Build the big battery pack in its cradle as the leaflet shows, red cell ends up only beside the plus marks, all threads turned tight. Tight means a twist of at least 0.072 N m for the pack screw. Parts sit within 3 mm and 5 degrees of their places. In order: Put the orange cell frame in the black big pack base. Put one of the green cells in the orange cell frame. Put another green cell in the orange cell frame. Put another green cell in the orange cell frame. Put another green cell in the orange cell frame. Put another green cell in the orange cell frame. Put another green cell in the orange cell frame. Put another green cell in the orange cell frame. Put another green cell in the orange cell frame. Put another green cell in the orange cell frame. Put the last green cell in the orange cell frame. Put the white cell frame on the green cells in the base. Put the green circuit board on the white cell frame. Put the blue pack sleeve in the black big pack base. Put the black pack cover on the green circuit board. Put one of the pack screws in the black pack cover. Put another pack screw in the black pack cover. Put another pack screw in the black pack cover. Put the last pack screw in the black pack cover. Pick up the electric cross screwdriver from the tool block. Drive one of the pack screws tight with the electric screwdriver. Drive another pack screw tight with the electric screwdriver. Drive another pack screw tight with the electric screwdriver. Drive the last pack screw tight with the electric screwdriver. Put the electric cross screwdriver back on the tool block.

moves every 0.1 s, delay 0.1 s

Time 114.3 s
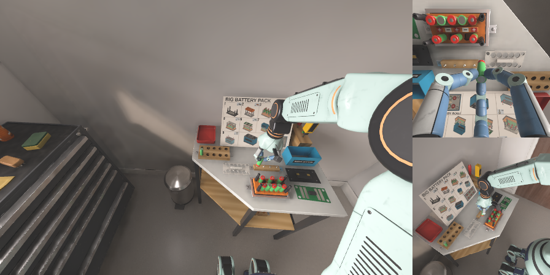C546 R570629340499600500417499555013t500486646i513507646m486508646e559517267

R537506474
R527515481
R514523491
R505528497
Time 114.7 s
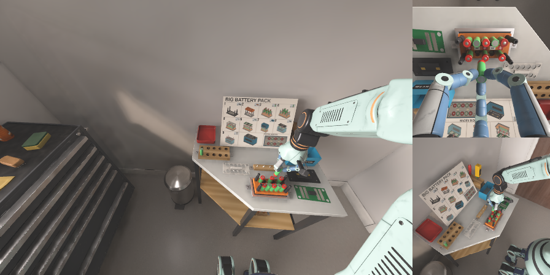C546 R585633330499600500417499555013t500486646i513507646m486508646e562517266

R501526500
R500520500
R500510500
R500503500
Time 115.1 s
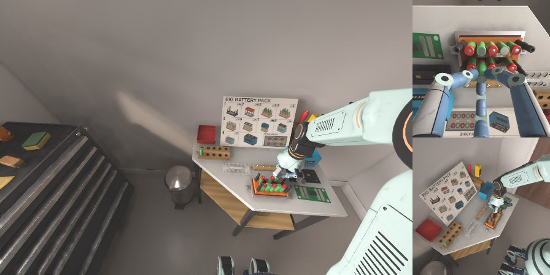C546 R585643329500600499417500555013t500486646i513507646m486508646e564519271

hold
hold
hold
R500502500
R500504499
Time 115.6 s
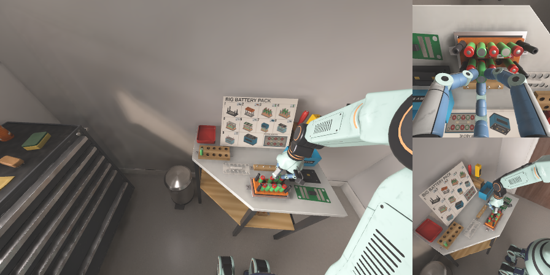C546 R585643330500600500417500555013t500486646i513507646m486508646e564519271

R500506499
R500506500
R500504501
R500503500t500506497i492496496m508495496
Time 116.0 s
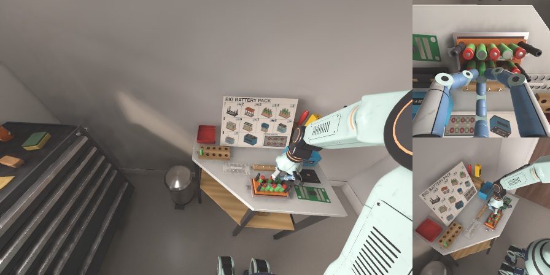C546 R585646329500600500417500555013t500486646i513507646m486508646e564520273

Rt500503499i496498499m503498499
R500499500t500499500i501500500m499500500
Rt500497500i502501500m498501500
R500499500t500497500i503502500m497502500
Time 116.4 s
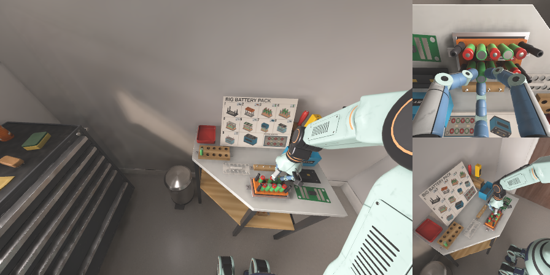C546 R585646329500600500417500555017t500484646i514508647m485508646e564520273

hold
Rt500498500i502502500m499501500
Rt500498500i502501500
R500499500t500497500i502501500m499501500
R494493503i502501500
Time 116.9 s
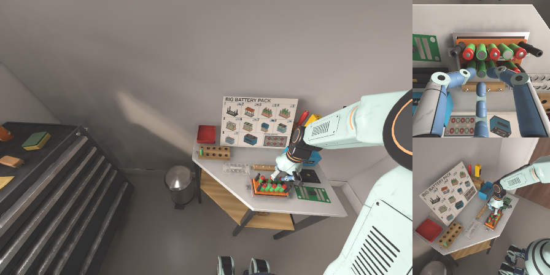C546 R585646329500600500417500555023t500480646i517510646m483510646e564520273

R487486507
R473485514
R459487520
R452490525
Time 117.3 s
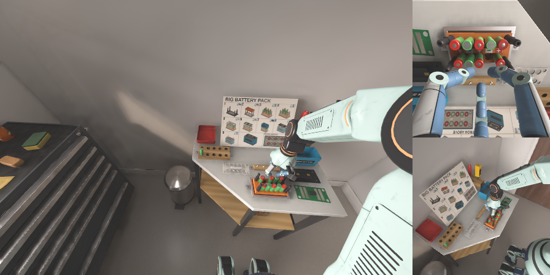C546 R574640335500600500417501555026t500479646i518510646m482510646e560519272

R451492525
R451493525
R451494525
R450495525
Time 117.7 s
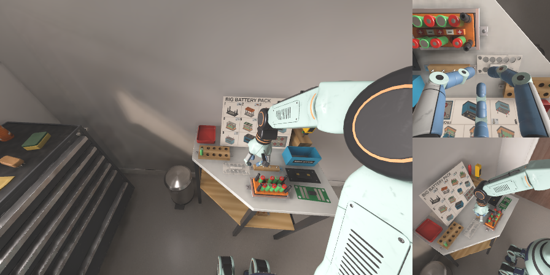C546 R552636347501600499417501555026t500479646i518510646m482510646e553522277

R450497525
R451499525
R451500526
R451501526
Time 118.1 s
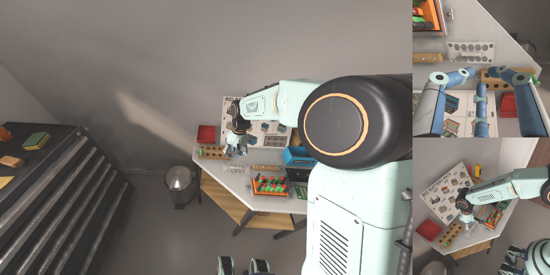C546 R530635358501600499417501555026t500479646i518510646m482510646e545528285

R451502525
R450504525
R451506525
R455510523
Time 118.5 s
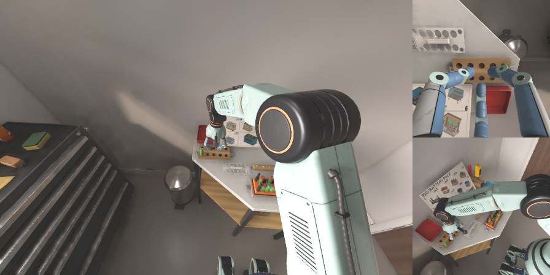C546 R508637369501600499417501555026t500479646i518510646m482510646e534539294

R461516520
R474524514
R488530506
R498527502
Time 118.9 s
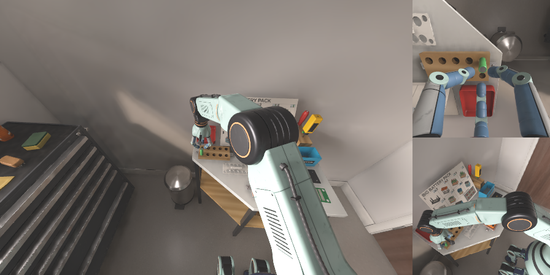C546 R496647375501600499417501555026t500479646i518510646m482510646e527551301

R501521500
R501512500
hold
R500500500
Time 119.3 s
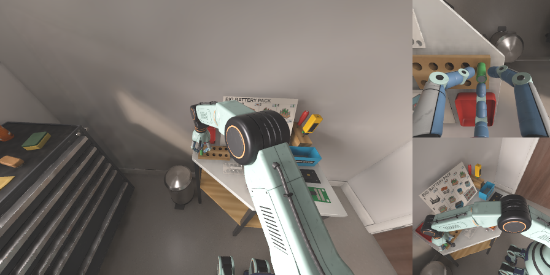C546 R496653376500600500417500555026t500479646i518510646m482510646e526553303

Rt500503500i497498500m502499500
Rt500504500i496498500m503498500
Ri496498500m503498500
Rt500504500i496498500m504498500
Rt500504500i496498500m504498500
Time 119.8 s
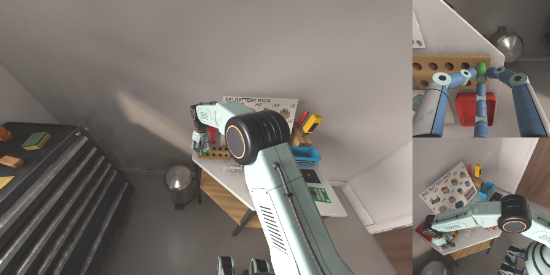C546 R496653376500600500417500555018t500483646i514508647m485509646e526553303

Rt500504500i496497500m504498500
Rt500501500i498499499m502499499
Rt500503498i494496496m506496496
Rt500507496i490494493m510494494
Rt500508496i489494494m511494494
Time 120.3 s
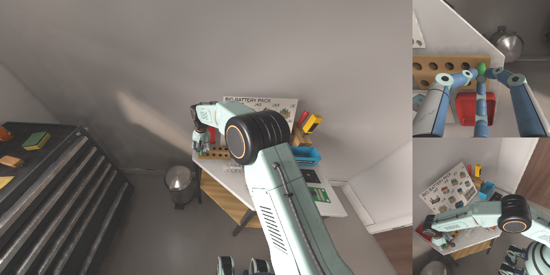C546 R496653376500600500417500555014t500485646i513507646m486508646e526553303

Rm510495495
hold
hold
R500488500
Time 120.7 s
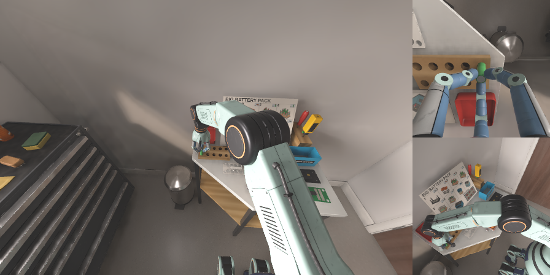C546 R496653376500600500417500555013t500485646i513507646m487507646e526553303

R501475499
R506463496
R514457492
R526462486
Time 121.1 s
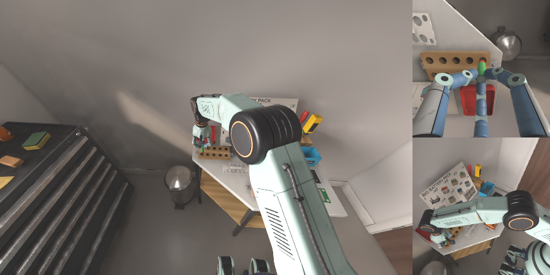C546 R499638374500600500417500555013t500485646i512507646m487507646e530545298

R537472479
R542482476
R545488474
R546492473
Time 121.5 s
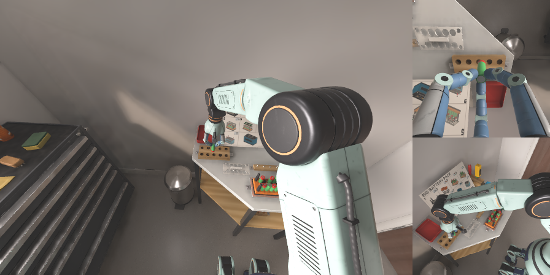C546 R517629364500600501417499555013t500485646i512507646m487507646e540530287

R546493474
R547493474
R546493474
R546493474
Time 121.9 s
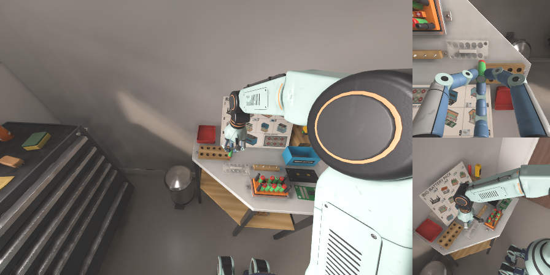C546 R538626352500600500417499555013t500485646i512507646m487507646e549521275

R545494474
R545494474
R546495474
R545500475
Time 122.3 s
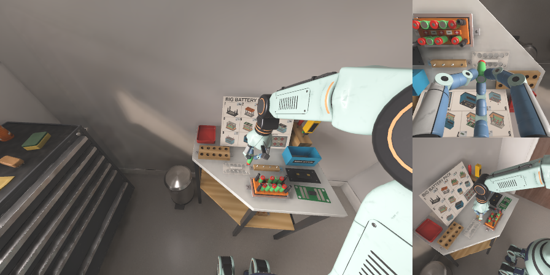C546 R558623340499600500417499555013t500485646i512507646m487507646e555515265

R544507476
R536519480
R525529486
R513533493
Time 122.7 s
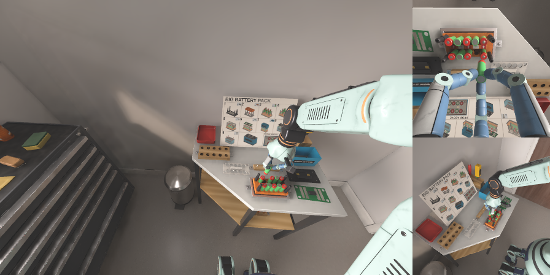C546 R573631331499600500417499555013t500485646i512507646m487507646e559515263

R504531498
R500526500
R500518500
R500510500
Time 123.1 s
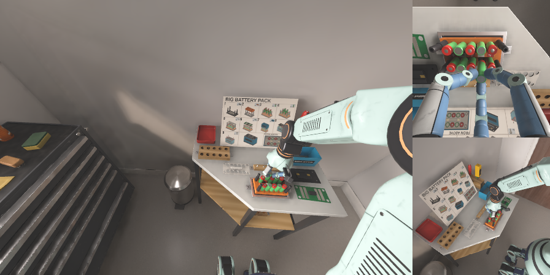C546 R574642330500600500417500555013t500485646i512507646m487507646e560518270

hold
hold
hold
R500501500500500499500
R499503500500500498500t500508496i491495495m510494495
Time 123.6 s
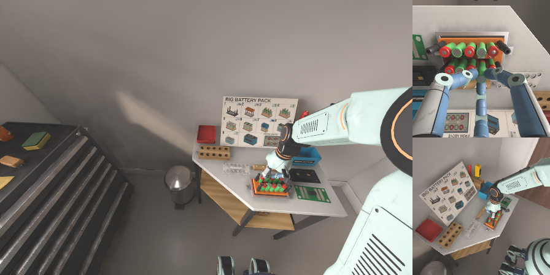C546 R574643330500600500417500555013t500485646i512507646m487507646e560519270

R498505500500500498500
R499506500
R500505500
R500504500
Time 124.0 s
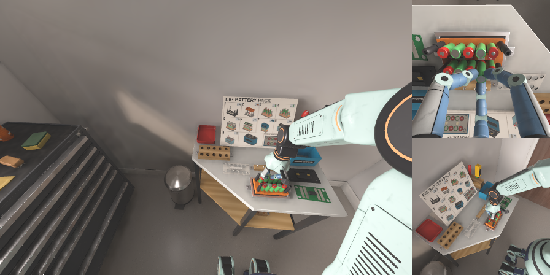C546 R574645330502600500417502555013t500486646i513507646m487507646e560519272

R500503500t500505498i493497497m507496497
R500500500t500502499i498499499m502499499
Rt500499500i501501500m499501500
Rt500497500i503501500m497502500
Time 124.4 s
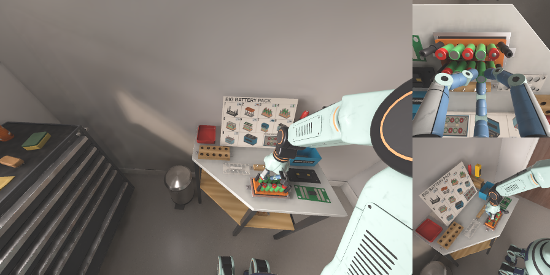C546 R574646330502600500417502555015t500485646i513508646m486508646e560519272

R500499500t500497500i503501500
hold
Rt500498500i502501500
Rt500498500i502501500m499501500
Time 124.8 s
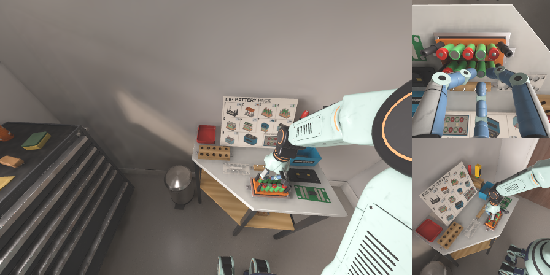C546 R574646330502600500417502555021t500482646i516509646m484510646e560519272

hold
R500498501500501500500t500495500i504503500m496502500
R497491503500503500500
R493485505500506500500
R488487509500512500500
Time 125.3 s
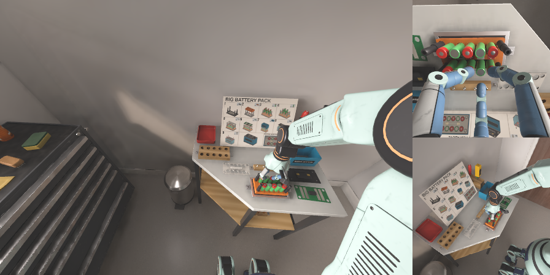C546 R573643331502600500419502558030t500477646i520511646m480511646e559518270

R484491513500517500500
R482495515500518500500
R481498515500518501500
R481501515501519501500
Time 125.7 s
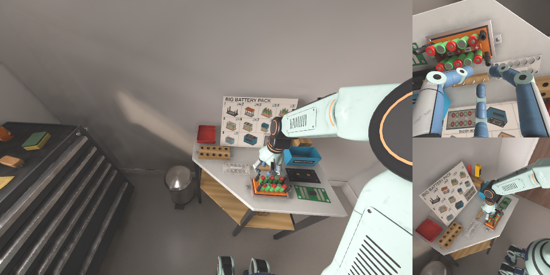C546 R566639337503600499435502576032t500476646i521512646m479512646e557520273

R481503515501519501500
R481506516500519501500
R482508515500519501500
R482511515500518501500
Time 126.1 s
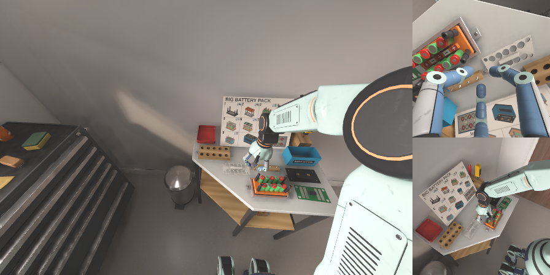C546 R558641344501600499460501592032t500476646i521512646m479512646e555523278

R482513515501518501500
R482516515501518500500
R483517514501517500500
R485517512500515501500
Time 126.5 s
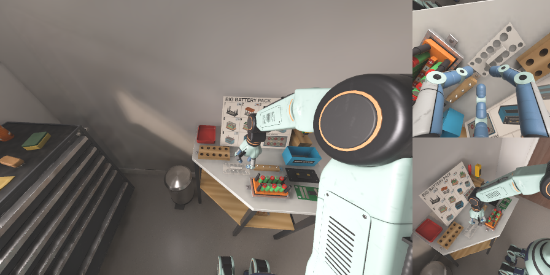C546 R550648350501600499487501599032t500476646i521512646m479512646e552528286

R487515510500513501500
R489513508501511501500
R492510506501508501500
R496505504
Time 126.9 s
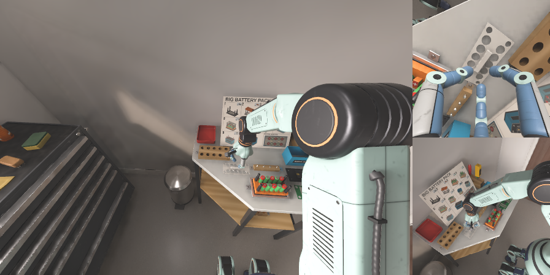C546 R544654355500600500506500600032t500476646i521512646m479512646e550533291

R499501501500501500500
hold
hold
R500508500
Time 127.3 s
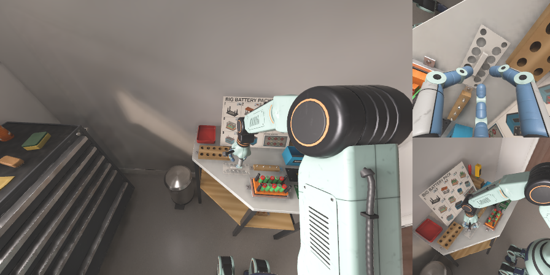C546 R544655355500600500508500600032t500476646i521512646m479512646e549533291

R501516499
R501520499
R500521499
R500518500
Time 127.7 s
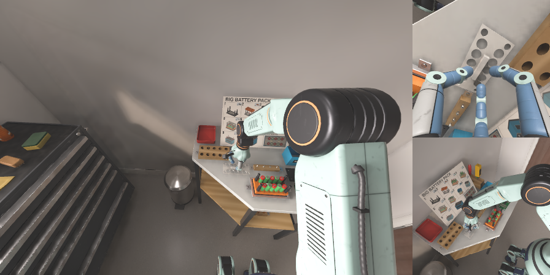C546 R544662355500600500508500600032t500476646i521512646m479512646e549537295

R500512500
R500506500
hold
hold
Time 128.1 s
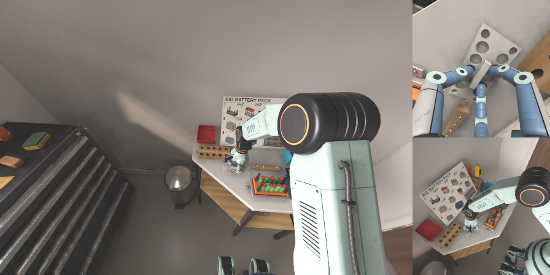C546 R544666355500600500508500600032t500476646i521512646m479512646e549539297

Rt500504500i496498500m504498500
hold
Ri496498500m504498500
Rt500504500i496497500m504498500
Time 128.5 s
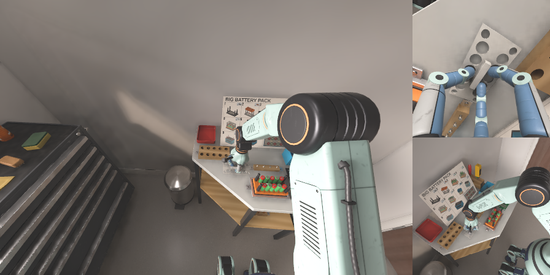C546 R544666355500600500508500600024t500480646i517510646m483510646e549539297

Ri496497500m504498500
Rt500504500i496497500m504498500
Rt500500501i499500500m501500500
Rt500502498i495497497m505497497
Rt500505498i492496496m507496496
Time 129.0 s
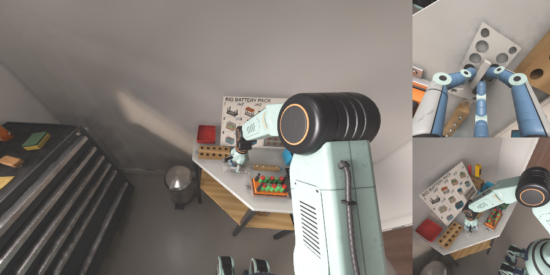C546 R544666355500600500508500600019t500482647i516509647m485509647e549539297

hold
hold
R500489500t500504498
R500476500
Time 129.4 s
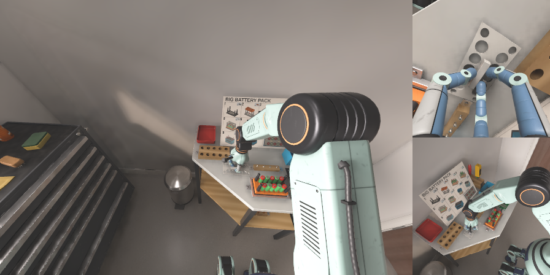C546 R544664355500600500508500600019t500483646i515508647m485509647e549538295

R502462498
R506454496
R515456489501499500500
R525463481
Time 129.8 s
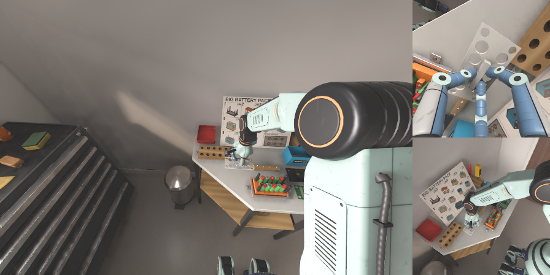C546 R547646352500600501508499600019t500483646i515508647m484508647e551528285

R533474473
R538484470501500500500
R540493469
R541500468501500499500
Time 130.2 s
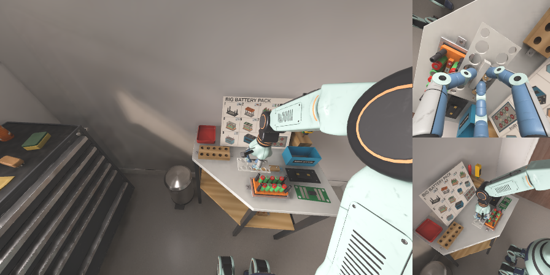C546 R563638340499600503507497600019t500483646i515508647m485508647e557519272

R539504470501500499500
R535505473501500499500
R526504480
R516502487
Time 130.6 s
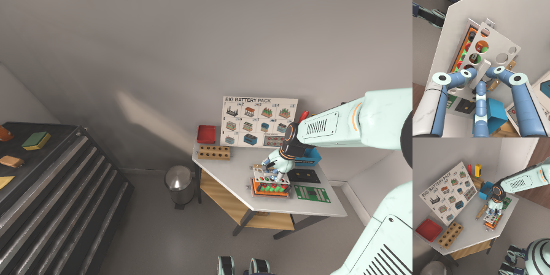C546 R577640328500600505507495600019t500483646i515508647m485508647e560516265

R508501494
hold
hold
hold
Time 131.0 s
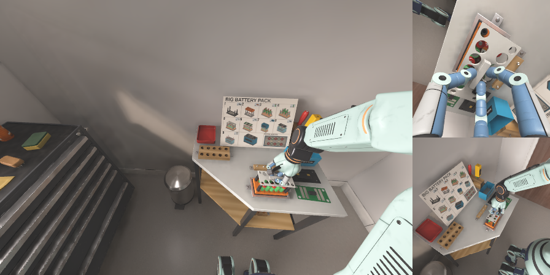C546 R580640326500600504507496600019t500483646i515508647m485508647e561516265

R500501500
R499504500500499500500
R499506499
R500506499
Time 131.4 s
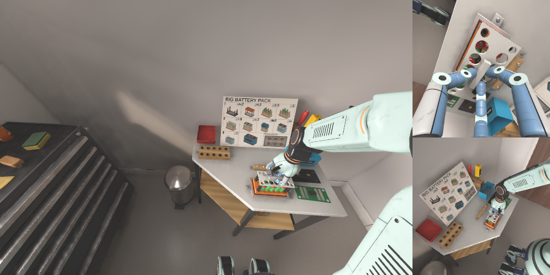C546 R579642326500600504506496600019t500483646i515508647m485508647e561516266

R500505500
R500505501
R500505500
R500505500
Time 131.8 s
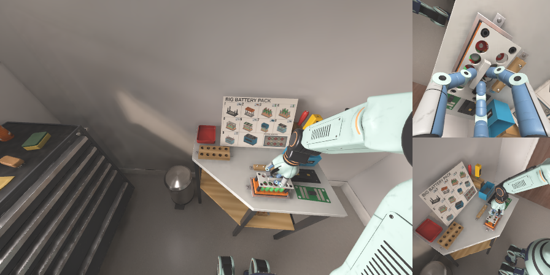C546 R579644326500600504506496600019t500483646i515508647m485508647e561517267

R500506500
R500505500
R500504500
Rt500502499i494497497m506497497
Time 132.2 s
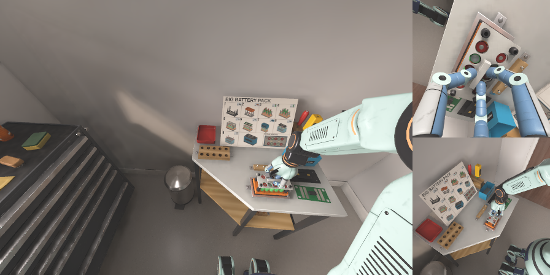C546 R579646326500600504506496600019t500483646i515508647m485509647e562518269

Rt500499500i499500499m501500499
Rt500496501i502502500m498502500
Rt500496501i503502500m497502500
Ri504502500m497502500
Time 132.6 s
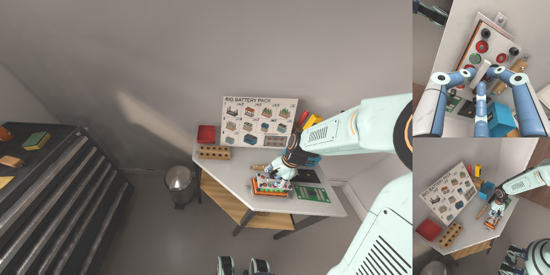C546 R579646326500600504506496600023t500480647i517510647m483510647e562518269

Ri502501500
hold
hold
R505492500499500500500t500496500i503502500m497502500
R512485499
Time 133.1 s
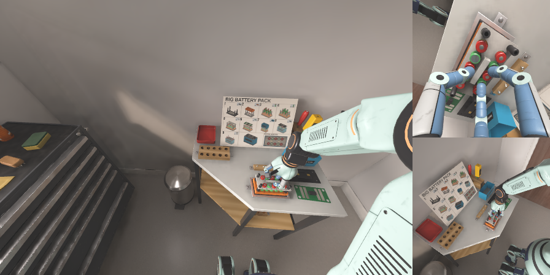C546 R580646326500600504506496600027t500478647i519511647m481511646e562518268

R526484498500501500500i503502500
R538488496499502500500
R545494496499502500500m499500500
R547501496499502500500
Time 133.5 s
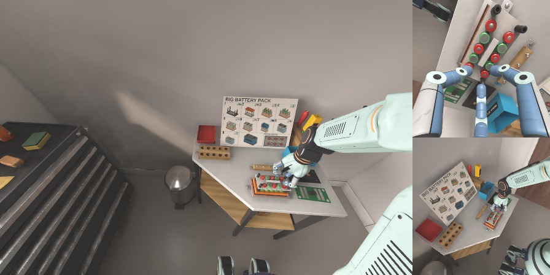C546 R593640325500600503508497600034t500475647i522513647m479513647e566517266

R547508496499502499500
R546514496498502499500
R543519496
R541521497499502499500
